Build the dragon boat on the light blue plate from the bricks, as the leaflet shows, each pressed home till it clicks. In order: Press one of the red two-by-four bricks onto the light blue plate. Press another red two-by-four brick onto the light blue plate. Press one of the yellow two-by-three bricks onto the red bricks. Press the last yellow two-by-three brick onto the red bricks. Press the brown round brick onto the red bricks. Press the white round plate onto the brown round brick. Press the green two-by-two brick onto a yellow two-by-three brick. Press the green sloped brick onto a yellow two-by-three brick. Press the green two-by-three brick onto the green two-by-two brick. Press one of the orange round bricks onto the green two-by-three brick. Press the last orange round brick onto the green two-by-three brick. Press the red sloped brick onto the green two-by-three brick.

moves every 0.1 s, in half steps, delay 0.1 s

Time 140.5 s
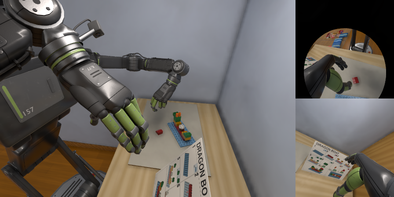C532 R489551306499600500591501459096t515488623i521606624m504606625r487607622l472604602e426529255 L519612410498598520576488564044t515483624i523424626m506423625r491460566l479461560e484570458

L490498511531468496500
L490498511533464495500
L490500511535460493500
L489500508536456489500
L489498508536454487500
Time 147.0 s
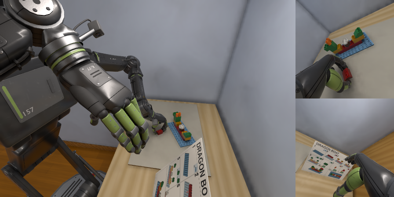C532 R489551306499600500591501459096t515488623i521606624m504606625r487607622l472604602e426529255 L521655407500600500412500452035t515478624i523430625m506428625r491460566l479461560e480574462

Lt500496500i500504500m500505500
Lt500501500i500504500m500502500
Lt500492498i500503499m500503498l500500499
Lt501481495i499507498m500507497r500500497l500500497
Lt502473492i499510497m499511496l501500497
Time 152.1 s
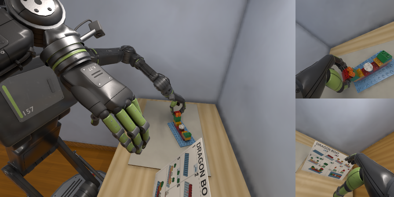C532 R489552306499600500591501459096t515488623i521606624m504606625r487607622l472604602e426529255 L548634425500600500404500474031t514477624i523431625m506431625r489457556l478458551e473562472

L479424493t501511500i500488500m500488500r500502506l500501503
L462418486m501494500r500501504l501502503
L444428480l501502503
L435446476r500500502
L442464479r500500502
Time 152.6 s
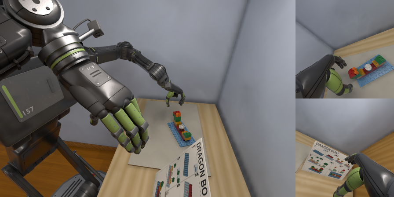C532 R489551306499600500591501459096t515488623i521606624m504606625r487607622l472604602e426529255 L541617423500600500404500473060t515491624i523416625m506416625r490460562l478461556e469556476

L456476483r500500502l500500502
L475488490r500500502
Lr500500502
Ll501499501
hold
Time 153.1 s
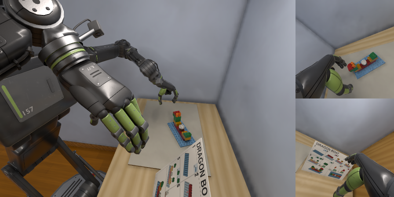C532 R489551306499600500591501459096t515488623i521606624m504606625r487607622l472604602e426529255 L531611419500600500404500473060t515491624i523416625m507415625r490460565l478462559e467555478

hold
hold
hold
hold
hold
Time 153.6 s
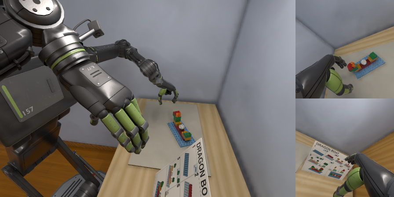C532 R489551306499600500591501459096t515488623i521606624m504606625r487607622l472604602e426529255 L531611419500600500404500473060t515491624i523416625m507415625r490460566l479461560e467555478

hold
hold
hold
hold
hold
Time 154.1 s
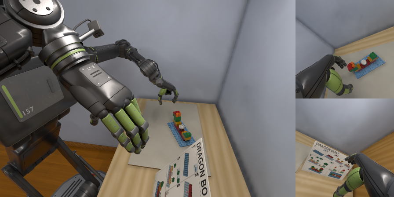C532 R489551306499600500591501459096t515488623i521606624m504606625r487607622l472604602e426529255 L531611419500600500404500473060t515491624i523416625m507415625r490460566l479461560e467555478

done
